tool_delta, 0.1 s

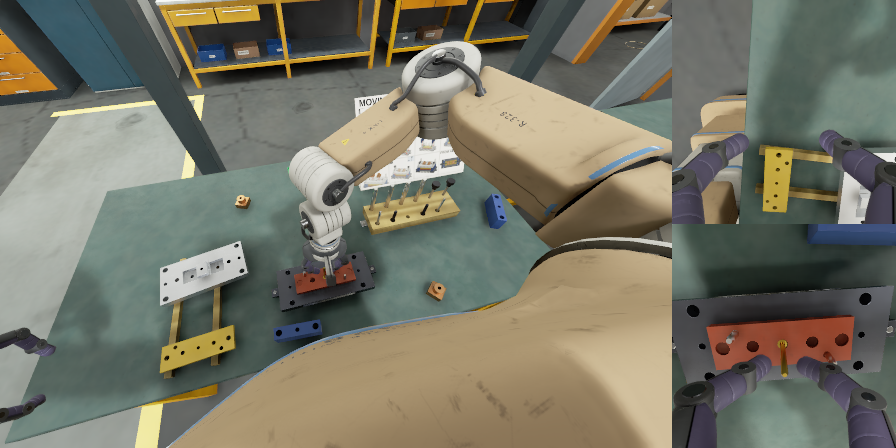R -28 539 225, -4 100 0, -99 -4 -14, 20, tips 0 -19 146, 0 18 147. L -492 454 3, 0 100 0, -41 0 91, 59, tips 0 38 146, 0 -38 146. Base. Head -24 56. Camera 626, 0 83 56, 100 0 0

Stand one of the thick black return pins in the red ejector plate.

R500501483500500500499t500499500i500500500 L500500500500500500499t500501500i500500500 B500500500
